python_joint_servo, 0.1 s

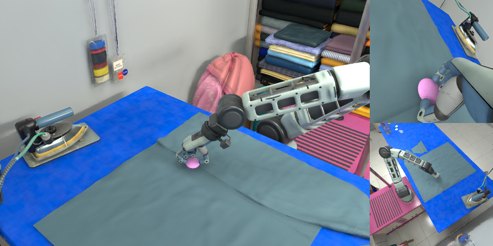R joints 99 -42 69 133 42 33 -1, 686 -156 21, 0 -1 -100, 61 -79 1, 23, tips 14 15 91, 14 63 92, 5 38 54, -9 35 48, -18 35 44. Camera 1341 361 742, -63 -53 -56, -64 77 0
arm.servo_j([1.724, -0.738, 1.203, 2.325, 0.733, 0.581, -0.010])
arm.gripper.move(0.023)
arm.move_thumb(0.014, 0.015, 0.091)
arm.move_index(0.014, 0.063, 0.092)
arm.move_middle(0.005, 0.038, 0.054)
arm.move_ring(-0.009, 0.035, 0.048)
arm.move_little(-0.018, 0.035, 0.044)

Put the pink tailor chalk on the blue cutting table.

arm.servo_j([1.734, -0.724, 1.238, 2.345, 0.749, 0.539, -0.013])
arm.gripper.move(0.008)
arm.move_thumb(0.014, 0.019, 0.090)
arm.move_index(0.014, 0.058, 0.090)
